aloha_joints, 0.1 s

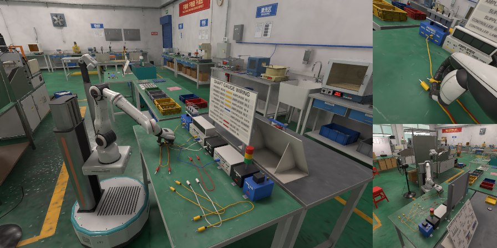R joints 24 -1 123 32 72 -103, 491 2 818, -12 28 -95, 80 59 7, 0, tips 24 53 153, 26 80 155, 9 62 97, -14 57 86, -30 57 78. Torso joints 295. Base. Camera 606 -1226 1554, 4 91 -42, 100 -4 0
[0.420, -0.009, 2.148, 0.551, 1.253, -1.797, 0.00, 0.024, 0.053, 0.153, 0.026, 0.080, 0.155, 0.009, 0.062, 0.097, -0.014, 0.057, 0.086, -0.030, 0.057, 0.078, 0.295, 0.000, 0.000, 0.000]

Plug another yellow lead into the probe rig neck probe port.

[0.421, -0.007, 2.150, 0.551, 1.253, -1.800, 0.00, 0.026, 0.064, 0.148, 0.028, 0.069, 0.150, 0.009, 0.062, 0.093, -0.014, 0.058, 0.082, -0.030, 0.057, 0.076, 0.295, 0.000, 0.000, 0.000]
